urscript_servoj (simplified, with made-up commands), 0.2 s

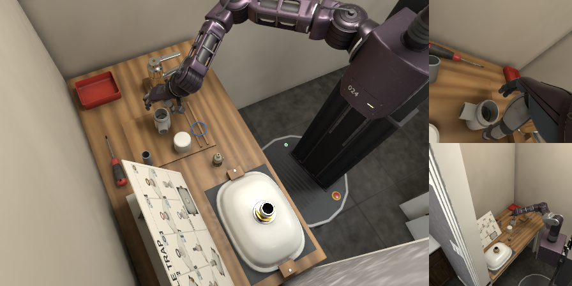R joints 80 64 -99 89 46 -69 92, 531 -416 113, 0 0 -100, 61 -79 0, 70, tips 12 -2 104, 20 81 105, 5 81 105, -8 34 55, -18 33 50. Torso joints 697. Camera 791 102 1021, -32 -31 -90, -77 63 6
servoj([1.3929, 1.1221, -1.7253, 1.5604, 0.8043, -1.2022, 1.6074])
rq_move(34)
set_thumb([0.012, -0.002, 0.104])
set_index([0.020, 0.081, 0.105])
set_middle([0.005, 0.081, 0.105])
set_ring([-0.008, 0.034, 0.055])
set_little([-0.018, 0.033, 0.050])
set_torso([0.697])

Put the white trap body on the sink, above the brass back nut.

servoj([1.3742, 1.1134, -1.7268, 1.5431, 0.7951, -1.1892, 1.6211])
rq_move(32)
set_thumb([0.012, -0.002, 0.105])
set_little([-0.017, 0.033, 0.049])
